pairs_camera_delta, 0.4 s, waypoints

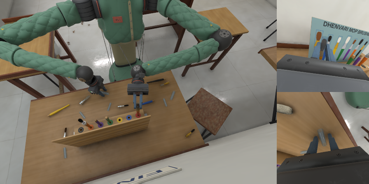R -235 3 888, 27 49 83, 22 -87 44, 34. L -3 72 659, 0 89 -46, -100 0 1, 18. Base. Camera 807, 0 -45 -89

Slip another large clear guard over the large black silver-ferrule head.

R: position x=+0 y=+1 z=+0 rotation rx=+0.0 ry=+0.3 rz=+0.4 grip=-18 | L: position x=+1 y=+2 z=+1 rotation rx=+0.2 ry=+0.0 rz=+0.0 grip=-3
